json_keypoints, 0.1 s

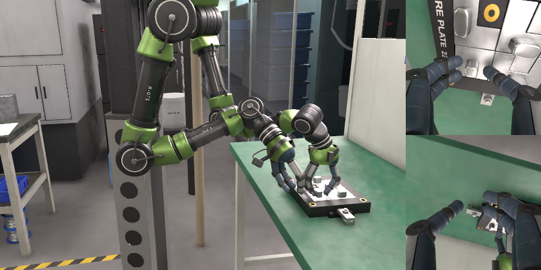R 407 -220 132, 38 0 -93, -53 82 -21, 27, tips 0 -23 146, 12 22 147, -12 22 147. L 502 -77 56, -7 -17 -98, 95 29 -12, 29, tips 0 23 145, 12 -23 147, -12 -23 146. Base. Camera 310 -1100 549, -17 94 -29, 99 17 -2
{"right": {"points": [361.3, -220.7, 242.8, 419.2, -239.7, 136.7, 393.9, -200.8, 126.6], "thumb": [0.0, -23.0, 145.8], "index": [11.5, 21.6, 146.7], "middle": [-11.5, 21.5, 146.5]}, "left": {"points": [510.8, -56.8, 174.0, 525.6, -69.8, 53.1, 479.1, -84.2, 58.9], "thumb": [0.0, 23.0, 145.3], "index": [11.5, -23.2, 146.8], "middle": [-11.5, -23.2, 146.1]}, "base": [0.0, 0.0, 0.000]}

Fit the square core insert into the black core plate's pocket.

{"right": {"points": [361.6, -220.8, 242.7, 419.6, -240.0, 136.7, 394.2, -200.9, 126.5], "thumb": [0.0, -23.1, 145.8], "index": [11.5, 21.9, 146.7], "middle": [-11.5, 21.5, 146.6]}, "left": {"points": [511.4, -56.5, 177.4, 527.4, -69.1, 56.3, 478.0, -84.3, 62.5], "thumb": [0.0, 26.1, 146.5], "index": [11.5, -23.0, 146.9], "middle": [-11.5, -23.0, 146.0]}, "base": [0.2, 0.0, 0.000]}
